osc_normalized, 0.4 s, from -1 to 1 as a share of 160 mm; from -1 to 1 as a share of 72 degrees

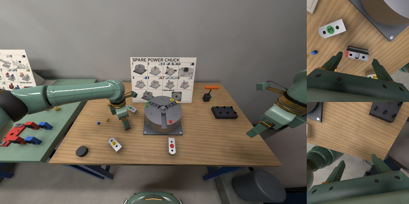R 349 -384 197, 0 0 -100, 52 -86 0, 80. L 474 164 65, 0 0 -100, -89 -45 1, 90. Base. Camera 153 1 538, 69 1 -72, 1 -100 0

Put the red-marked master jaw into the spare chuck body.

[0.004, -0.002, -0.004, 0.000, 0.000, 0.000, -0.45, 0.006, 0.009, -0.059, -0.003, 0.000, 0.003, -0.63, 0.000, 0.000, 0.000]
